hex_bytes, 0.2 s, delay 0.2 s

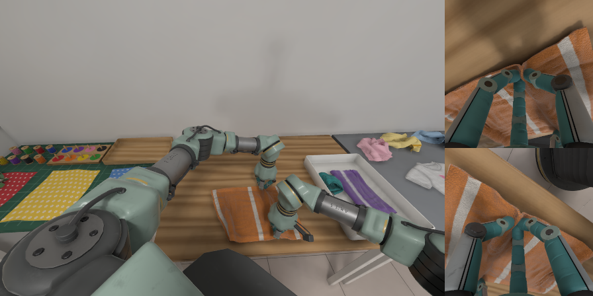R 197 623 280, 0 100 0, -100 0 -8, 2, tips 0 -16 147, 6 2 148, -3 0 148. L 180 623 480, 0 100 0, 100 0 9, 1, tips 0 16 147, 7 -1 148, -3 -1 148. Base. Head 37 39. Camera 1440, 0 63 77, 100 0 0

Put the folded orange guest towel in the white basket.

7F0803708800800800E1180080080080080080080080080081480970F800800800E0E800800800800800800800800800800800800800800
